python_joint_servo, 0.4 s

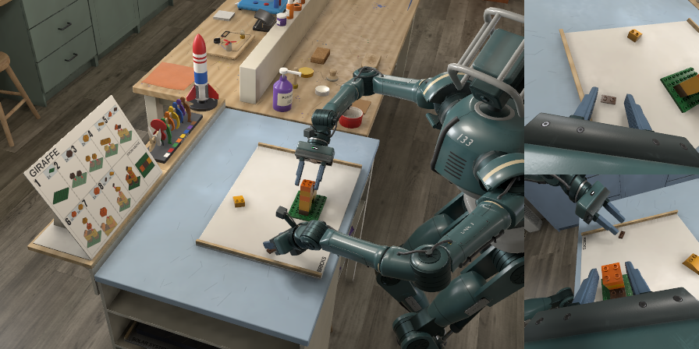R joints 69 53 -76 110 -90 42 -16, 497 -86 129, 33 71 -62, 91 -42 0, 48. L joints 77 36 -93 79 -80 32 -24, 610 73 57, 39 -63 -67, -84 -54 1, 48. Torso joints 307. Base. Camera 785 1240 1221, -9 -78 -62, -99 10 2
right.servo_j([1.204, 0.931, -1.318, 1.913, -1.569, 0.724, -0.287])
right.gripper.move(0.048)
left.servo_j([1.346, 0.628, -1.618, 1.385, -1.394, 0.566, -0.424])
left.gripper.move(0.048)
torso.move(0.307)
base.move(0.000, 0.000, 0.000)

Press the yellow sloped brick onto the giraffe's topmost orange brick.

right.servo_j([1.247, 0.962, -1.328, 1.931, -1.535, 0.734, -0.283])
